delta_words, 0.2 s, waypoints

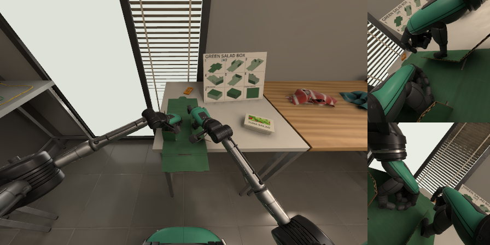R 35 426 473, -27 78 57, -34 -63 70, 31, tips 16 16 109, 16 79 109, 6 43 74, -10 40 66, -21 39 59. L -36 483 446, 8 99 13, -55 15 -82, 0, tips 18 -37 104, 18 -58 108, 6 -44 74, -10 -40 66, -21 -39 60. Base. Head 0 39. Camera 1341, 0 69 72, 100 0 0

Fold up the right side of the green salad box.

R left 8 down 26 away 2 tipnear 1 open 8t505490498i500500500m500500500r500500500l500500500 L down 18 away 1 tipnear 1 open 9t502509507i499498501m500500500l500500500 B500500500
